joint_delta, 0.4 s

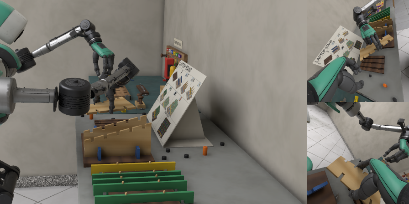R joints 101 5 -78 65 124 -74 -69, 494 163 107, -4 22 -97, -54 82 21, 76, tips 15 5 125, 23 95 127, 6 95 126, -10 43 56, -22 42 51. L joints 76 80 -33 96 109 -88 -31, 498 377 199, 0 -1 -100, -65 76 0, 24, tips 15 -27 124, 24 -66 125, 7 -66 125, -10 -40 66, -21 -39 59. Torso joints 147. Base. Camera 365 -1536 531, 18 96 -23, 98 -18 3

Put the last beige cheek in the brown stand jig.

R466588602523595516435485t499521499i499495501m500483499r500500501l501499501 L501500501500500499500500i501500500r500500500l500500500 B500500500
